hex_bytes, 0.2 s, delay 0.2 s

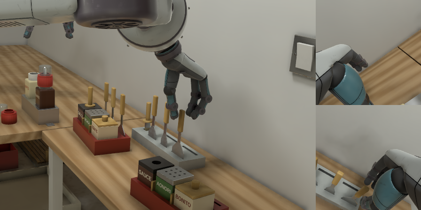R 90 360 1166, -1 100 -1, 87 1 49, 30, tips 22 33 154, 30 83 154, 6 83 154. L -354 252 1607, 0 100 0, -90 0 -44, 119, tips 21 14 152, 30 -130 154, 6 -130 154. Base. Camera 516, 2 29 96, 100 -7 0

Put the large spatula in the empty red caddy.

8027FF808800800800BFF800800800800800800800800800800800800800800800000800800800800800800800800800800800800
